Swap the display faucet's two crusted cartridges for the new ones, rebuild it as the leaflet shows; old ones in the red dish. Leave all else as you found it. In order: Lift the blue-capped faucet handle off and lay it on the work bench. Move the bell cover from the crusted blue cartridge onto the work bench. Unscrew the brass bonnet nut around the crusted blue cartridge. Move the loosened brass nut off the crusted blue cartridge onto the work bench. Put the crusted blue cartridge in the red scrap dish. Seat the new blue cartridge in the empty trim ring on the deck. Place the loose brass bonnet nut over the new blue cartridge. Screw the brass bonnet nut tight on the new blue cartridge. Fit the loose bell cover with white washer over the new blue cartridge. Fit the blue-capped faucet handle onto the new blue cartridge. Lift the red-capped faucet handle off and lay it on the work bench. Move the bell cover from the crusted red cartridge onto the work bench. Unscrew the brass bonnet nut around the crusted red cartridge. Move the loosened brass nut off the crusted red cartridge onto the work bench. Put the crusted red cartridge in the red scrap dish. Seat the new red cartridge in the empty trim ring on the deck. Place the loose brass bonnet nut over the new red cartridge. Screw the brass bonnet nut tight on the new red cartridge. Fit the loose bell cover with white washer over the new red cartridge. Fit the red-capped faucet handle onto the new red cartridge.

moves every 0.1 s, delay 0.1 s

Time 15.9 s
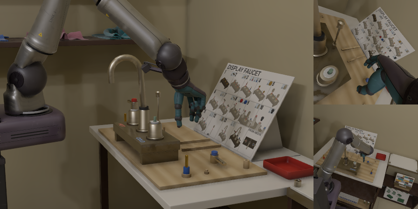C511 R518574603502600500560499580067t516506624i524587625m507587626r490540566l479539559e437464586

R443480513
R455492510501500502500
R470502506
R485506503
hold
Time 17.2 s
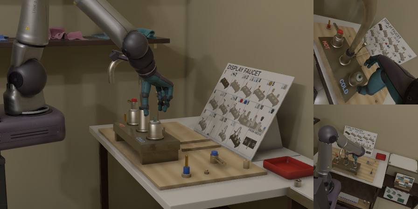C511 R500571607500600500560500580067t516506624i524587625m507587626r490540566l479539559e423459591

hold
hold
R499510500t499506500i500494500m500495500
R498520500
R498531500i500494500m500495500
R499535500t500505500i500495500m500495500
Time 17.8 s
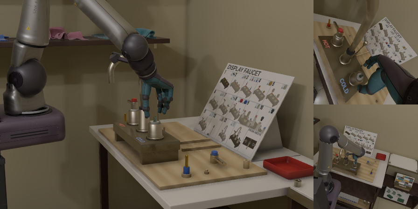C511 R500575607500600500560500580057t515510624i524582625m507583626r490540566l479539559e427460589

R499531499i500495500m500495500
R499523499t500504500i500495500m500495500
R499512499t500504500i500495500m500494500
Rt500504500i500495500m500494500
Rt500504500i500495500m500494500
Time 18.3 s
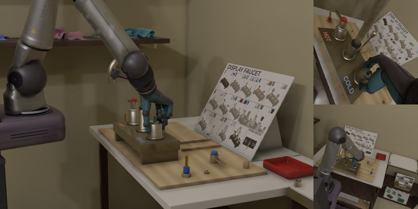C511 R500585607500600500560500580043t515516624i524574625m507575626r490540566l479539559e434463585

R499500500499500500500t500504500i499500500m500499499
Rt501505500i499498500m500497499
Rt501512498i499495499m500494498r500500497l500500498
Rt501517496i499491498m499490497
R500498500r500500497l501500497
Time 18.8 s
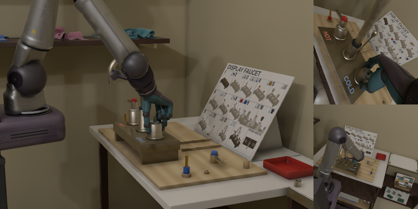C511 R500585607500600500560500580039t515519624i524573625m506573625r490540564l479540558e434463586

R500491500t501517496i499490498m500489497r500500497
R500481499t501517497r500500497l501501498
R499471499m500490498r500500497l500500498
R499464499
R499460499r500501497l500500498
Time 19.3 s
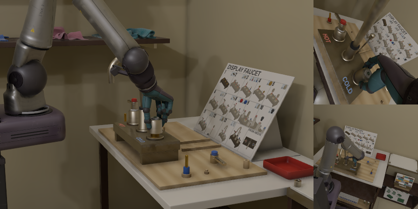C511 R500579607500600500560500580038t515519624i524572625m506572626r490540560l479540554e428460589

R500459499
R504465495
R511474489m500491497r499501499l500501498
R521493479
R531510471
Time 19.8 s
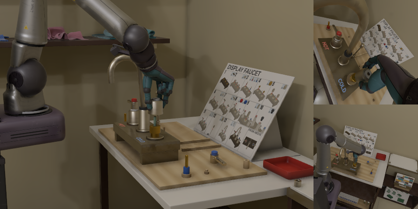C511 R502565605500600499560500580038t515518624i524572625m506572626r490541557l479541552e422459592

R535528466r500501499l500501499
R536538466
R533546468
R530550472
R524555476500500499500
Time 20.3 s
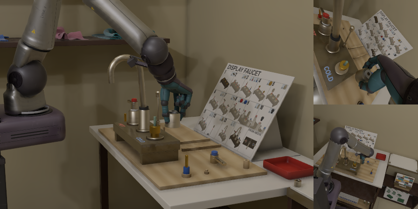C511 R518581591499600500560501580038t515518624i524572625m506572626r490542556l478542551e443467581

R519556481
R512551487
R507542492
R502530497
R500520499
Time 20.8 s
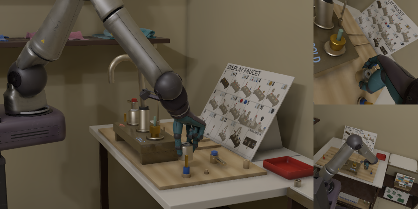C511 R523601585500600500560500580038t515518624i524572625m506572626r490542556l478542551e457479571

R499510500
R499504500
hold
hold
hold
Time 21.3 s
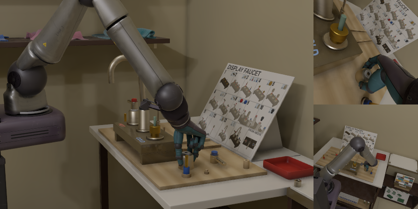C511 R523604585500600500560500580038t515518624i524572625m506572626r490542556l478542551e458481569

hold
hold
R498499501
hold
hold
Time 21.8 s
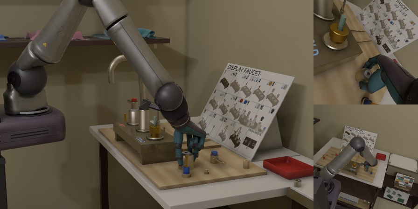C511 R523604585500600500560500580038t515518624i524572625m506572626r490542556l478542551e458481569

hold
Rt500514498i500494499m500493498r500501500
Rt500505500i500498500m500498500
Rt500499500i500501500m500501500r500499500
Rt500497500i500503500m500503500r500499500
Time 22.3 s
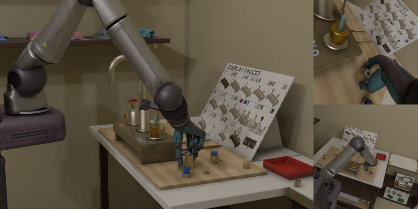C511 R523604585500600500560500580041t515517625i524572625m507573626r490542556l478542551e458481569

Rt500495500i500505500m500505500
Rt500491500i500510500m500512500r500499504l500498504
Rt500495500m500509500l500499503
Rr500499507l501498505
Rm500500499l501499503
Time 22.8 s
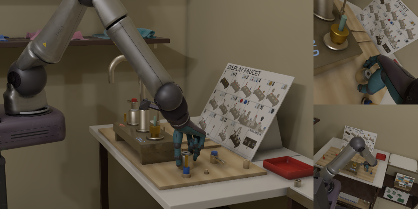C511 R523604585500600500560500580059t514510625i524583625m507584626r490540561l478540554e458481569

Rr500500504
Rr500500502l500500502
Rr500500502
Rt501501500l500500502
R499494500l500500502
R499487500
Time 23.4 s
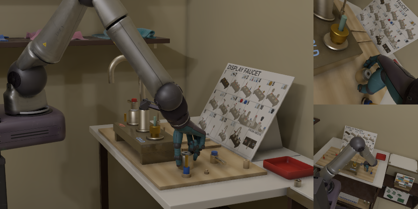C511 R523603585500600500560500580058t515510625i524583625m507583625r490540566l478539559e458481569

R499476500
R498467501
R494457504500499500500
R488450509500498500500
R480447517500497500500
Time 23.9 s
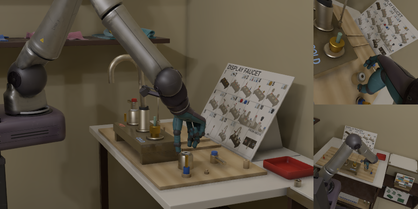C511 R521587587500600500559500580058t515510625i524583625m507583625r490540566l478539559e450473575

R472449525500497500500
R465454532500497500500
R461461536500497500500
R458470538500497501500
R459480537500497501500
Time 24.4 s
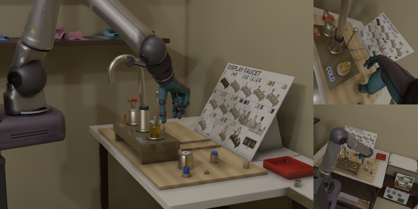C511 R509571599501600500556500583058t515510625i524583625m507583625r490540566l478539559e431462586

R468493529
R479504519
R490507509
hold
hold
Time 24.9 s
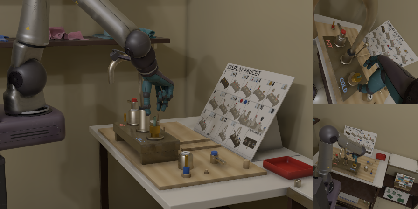C511 R500571608500600499555500584058t515510625i524583625m507583625r490540566l478539559e424459590

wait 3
R500500499
hold
R500500499
hold
hold
R499505499t500505500i500495500m500495500
R499512499
R499523499i500495500m500495500
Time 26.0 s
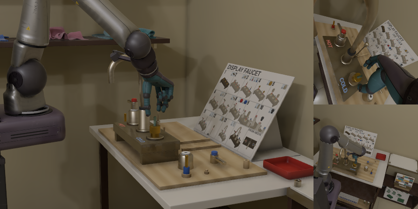C511 R500572607500600500555500584053t515513625i524581625m507581625r490540566l478539559e425460590

R502529498501500500500t500504500i500495500m500495500
R510528493504500501500t500504500
R519521487506499502500t500504500
R521513485507499502500t500504499i499498500m500498500l501500500e532515484
R517508485506500502500t499500500i500499500m500500501
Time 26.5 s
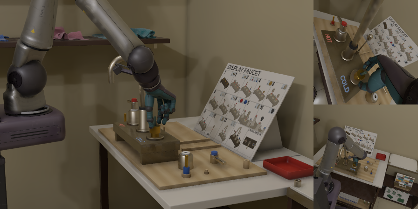C511 R505582604498600505554497584040t515519624i524574625m506574625r490540566l478539559e438465583

R504504483t500505499i500497499m500497499r500500499
R492502482t500499500i500501500m499500500r499500500
R480500493t500499500i500501500m500501500r500500501
R472499509r500500501
R466499521
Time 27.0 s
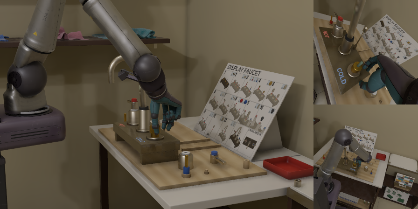C511 R504584599497600508555495583039t515520624i523574625m506574625r490540566l479539559e438465581

R462501527
R476501535i502491500
R497501538i501490499m501493499
R518500524i500498500m500492499
R528500503m500498500
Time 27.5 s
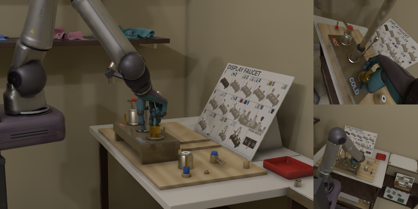C511 R497584613497600508555495583039t515519624i524573625m506574625r490540566l479539559e435463585

R533500486
R533499478t496502500i500501500m500501500
R520499466t493506500
R501500459t492513499
R480500473t496507499
